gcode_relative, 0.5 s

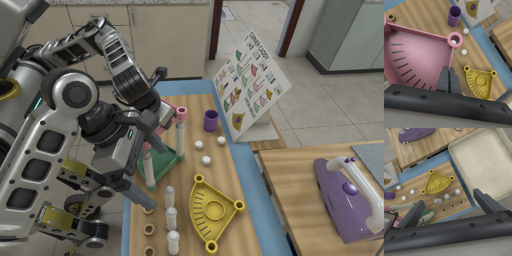R 460 -288 335, 49 -8 -87, -16 -99 0, 110. L 474 -59 235, 30 32 -90, 74 -68 0, 2. Camera 495 -547 726, 8 69 -72, 100 -7 4

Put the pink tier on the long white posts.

T2 G91 G1 X-1.2 Y-5.2 Z-8.3 A-0.1 B-0.1 C1.3 S0.0
